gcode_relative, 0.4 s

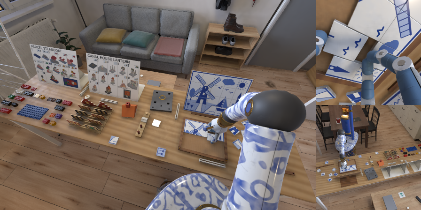R 486 201 39, 13 7 -99, 86 50 15, 40, tips 0 -71 147, 7 2 146, -6 2 146. Base. Head 45 54. Camera -8 203 789, 42 42 -81, 71 -71 0

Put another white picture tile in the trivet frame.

G91 G1 X12.9 Y8.0 Z-0.3 A0.0 B0.0 C0.0 S25.1
